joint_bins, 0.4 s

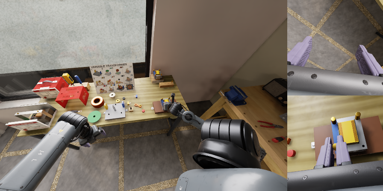R joints -48 20 28 130 1 -59 -127, 279 -548 982, 46 -54 -71, -76 -64 0, 12. L joints 97 -5 -119 67 -65 18 -35, 533 -39 1030, 1 -1 -100, -33 -94 1, 94. Torso joints 545. Base. Head -58 52. Camera 200 -64 1671, 33 -52 -79, -85 -53 0

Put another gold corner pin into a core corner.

128 130 122 123 138 132 123 0 128 128 128 128 128 128 128 255 128 128 128 128 128 128
